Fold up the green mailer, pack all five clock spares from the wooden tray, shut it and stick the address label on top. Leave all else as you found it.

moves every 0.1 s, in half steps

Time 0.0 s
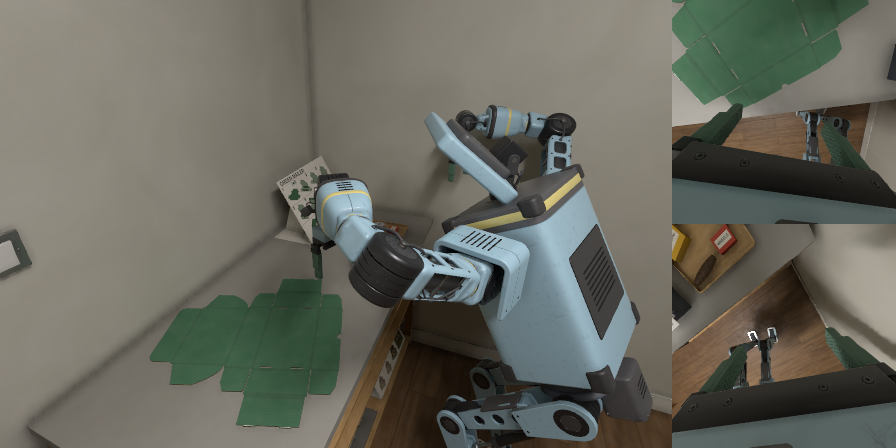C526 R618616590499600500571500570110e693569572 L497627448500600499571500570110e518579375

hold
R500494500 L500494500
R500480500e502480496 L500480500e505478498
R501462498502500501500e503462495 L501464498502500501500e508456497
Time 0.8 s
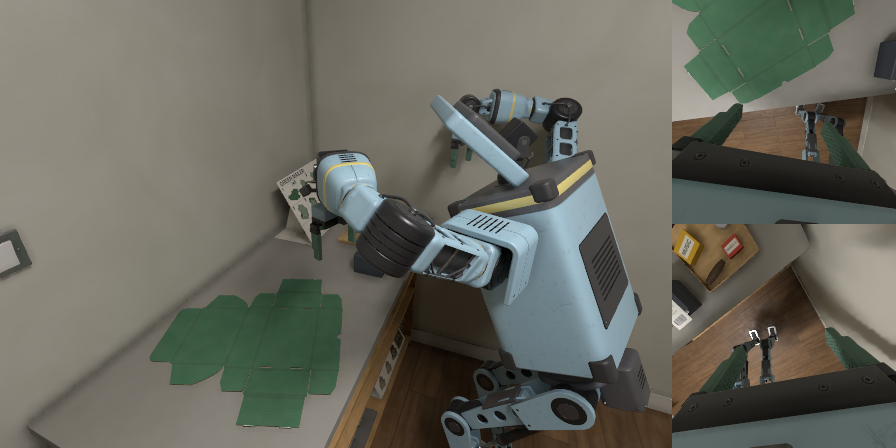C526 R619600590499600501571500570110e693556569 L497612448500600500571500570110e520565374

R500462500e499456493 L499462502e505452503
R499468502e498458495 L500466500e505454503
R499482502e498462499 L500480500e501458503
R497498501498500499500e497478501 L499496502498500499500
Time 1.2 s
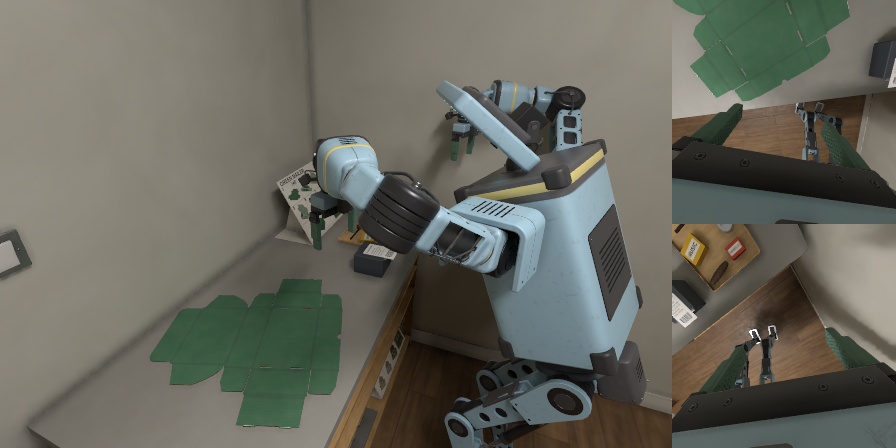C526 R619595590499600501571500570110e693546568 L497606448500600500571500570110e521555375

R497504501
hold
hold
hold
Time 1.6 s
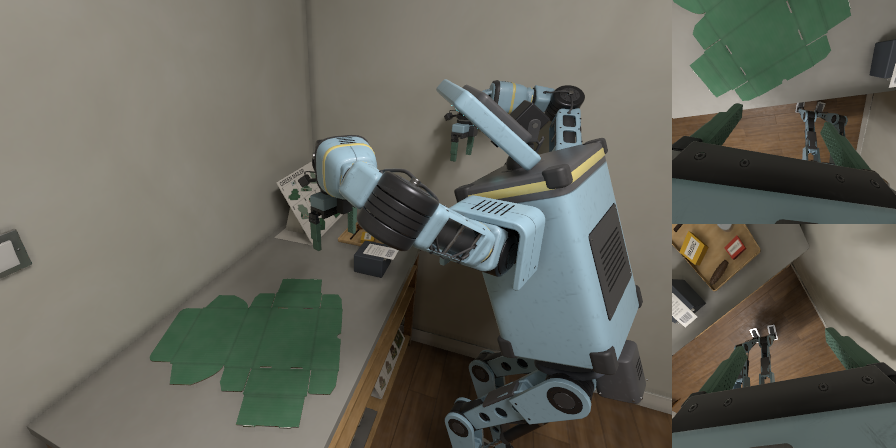C526 R618595590499600500571500570110e692546568 L497607448501600499571500570110e521554375

B500500501
B503502508
B507506520
B511509532
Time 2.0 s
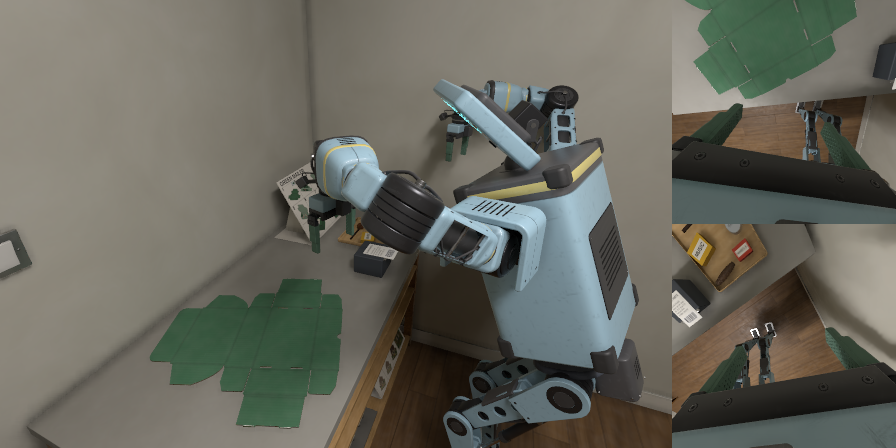C526 R611595590499600500568501573110e687546570 L495607443500600499568500573110e522554372

B514513543
B517516553
B520518562
B522520568
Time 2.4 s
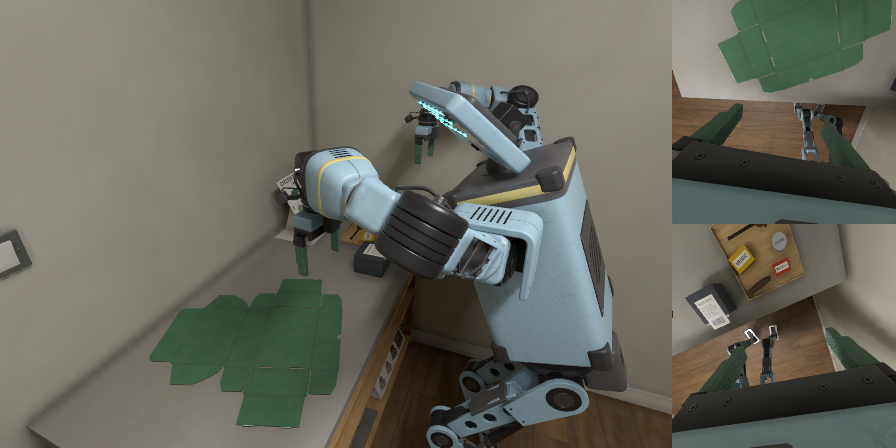C526 R577595584499600500554501584110e658546577 L488607420501600499555500584110e526554356

B523521573
B524522575
B524522576
B524522574
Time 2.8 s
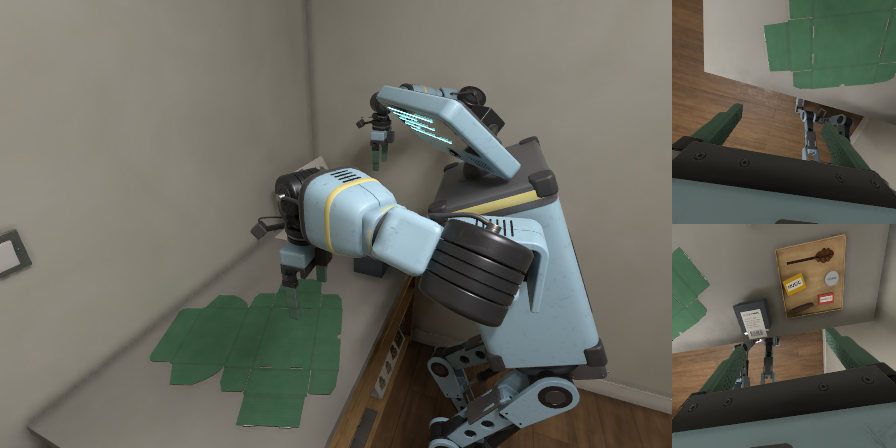C526 R538595570499600500536500593110e615546580 L485607391501600500537500593110e536554334

B523521570
B521519564
B518517557
B515514548
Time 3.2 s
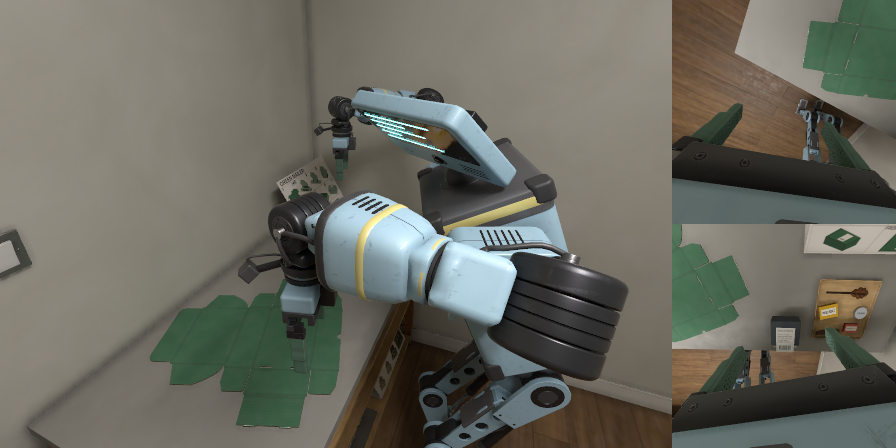C526 R501595546500600500515500599110e577546573 L487607360501600500515500599110e549554317

B512510537
B509507526
B504504514
hold
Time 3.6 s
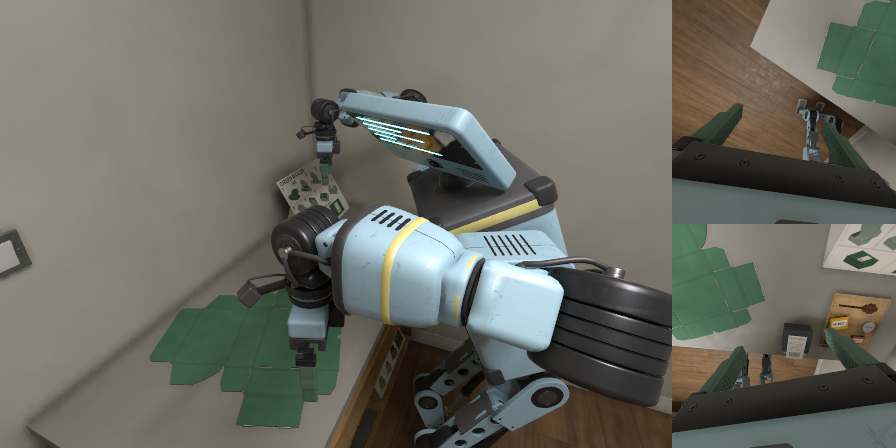C526 R491595537500600500509500600110e561546568 L490607351501600500509500600110e556554310

hold
hold
hold
hold
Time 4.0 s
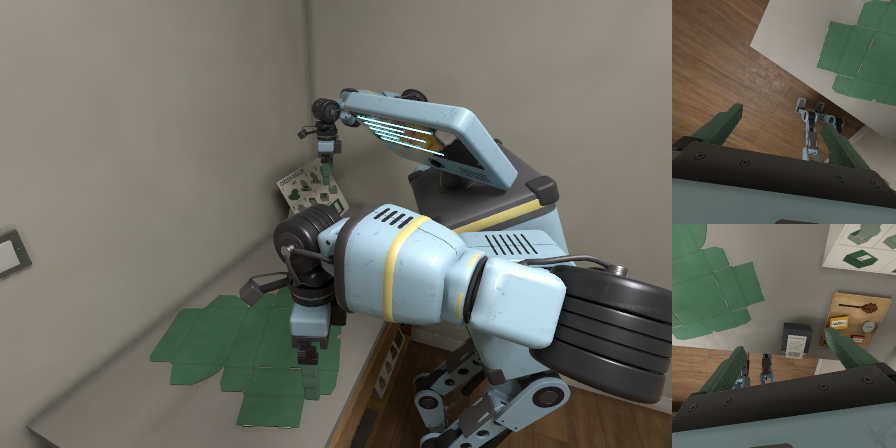C526 R491595537499600500509500600110e562546569 L490607351501600500509500600110e556554311

hold
hold
L500500500
hold
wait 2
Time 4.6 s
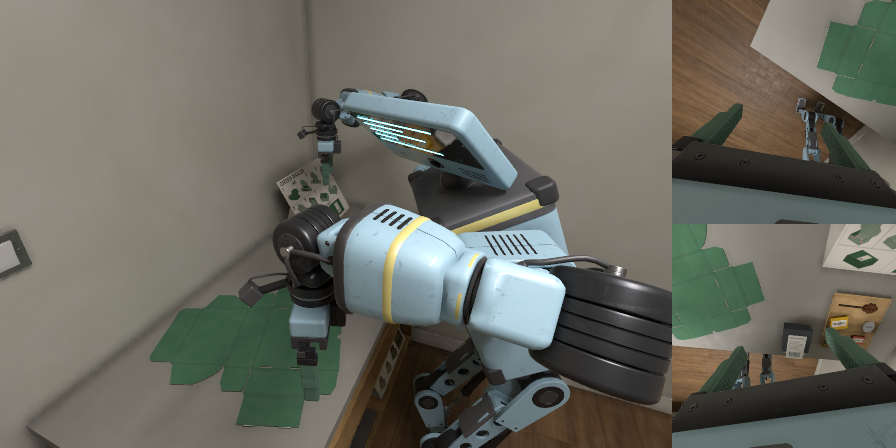C526 R491595537499600500509500600110e562546568 L490607351501600500509500600110e555554311

L500502496502498501500
L498504490504496502500
L497508483505494503500
L493514477505490503500
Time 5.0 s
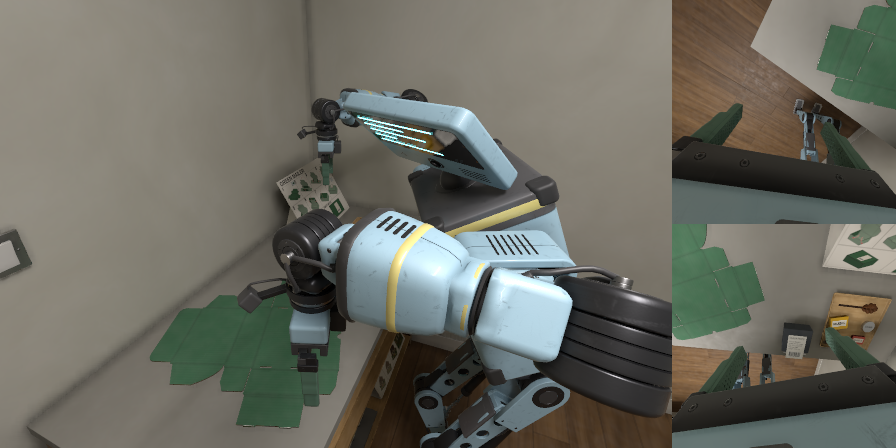C526 R491595537499600500509500600110e562546568 L490608349500600502506498600110e557557309

L491520472507486503500e513528482
L490526469511486505500e517538477
L490532469513484506500e516550474
L488538468514482504500e514556475
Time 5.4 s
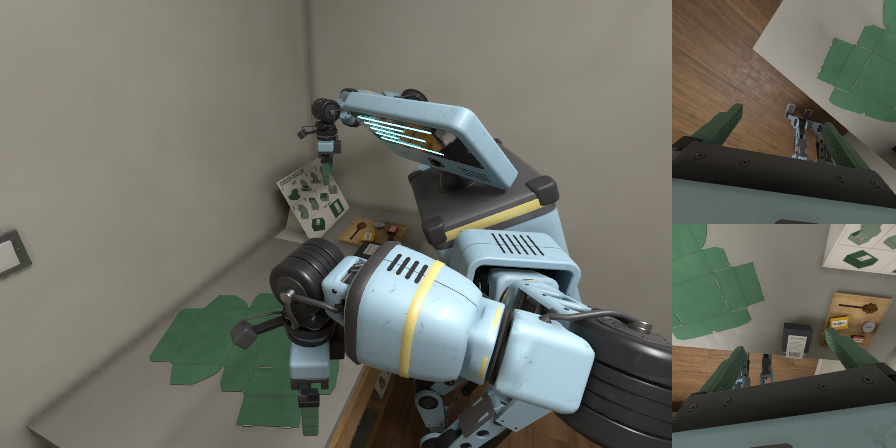C526 R491595537499600500509501600110e562546569 L488613343496600509497491600110e560565304

L486546469515484505500e509566476
L481554475518484504500e506576477
L478562485519484502500e498580481
L474566494518484499500e489586486
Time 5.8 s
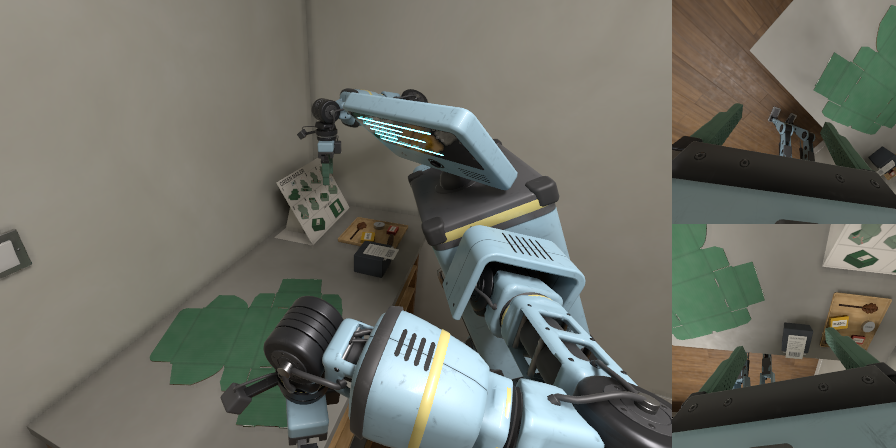C526 R491596537499600500509501600110e562546568 L484624337492597521484478596110e561581299

L471568506518488499500e479586493
L467574520519490498500e470590497
L462570535518494495500e459586507
L458566549516498494500e446580517
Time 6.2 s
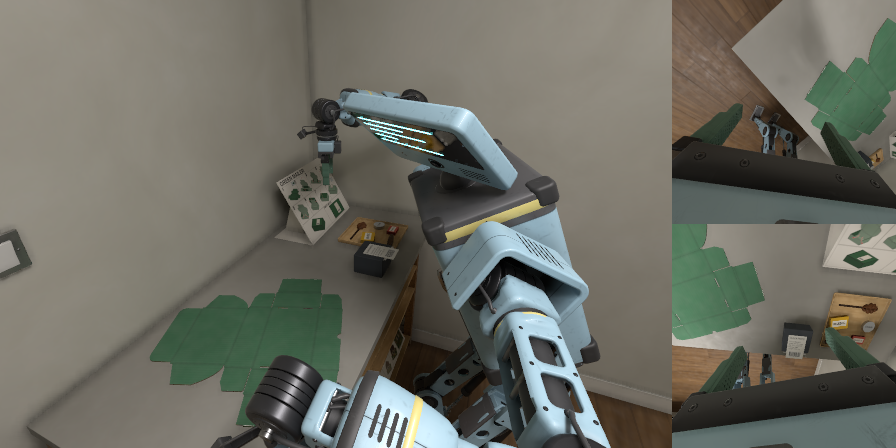C526 R491595537499600500509500600110e562546568 L476641341491593535475463590110e554601299

L454560560514500493500e440574525
L455556574511504492500e431566534
L452546584508508493500e423552542
L453538593503510493500e418540548
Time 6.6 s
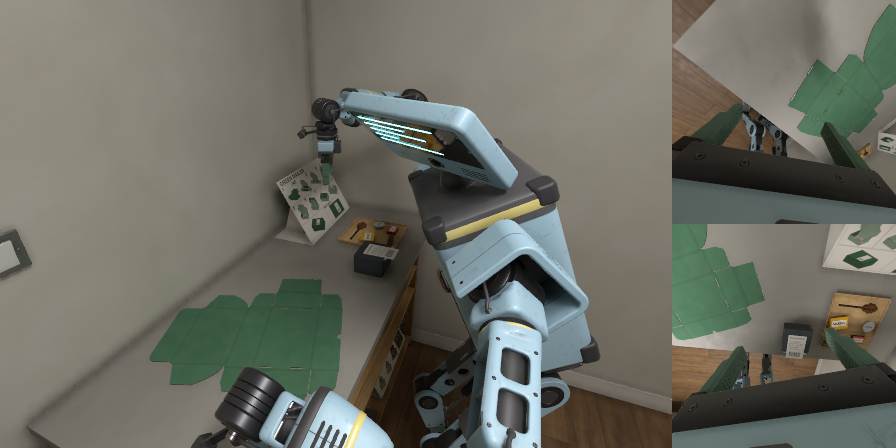C526 R491595537499600500509500600110e562546568 L466653357498590544475457587110e538616306

L455530596498512495500e418528552
L458520600495514496500e418514559
L462510597492516498500e421502560
L463504593488516501500e425492562
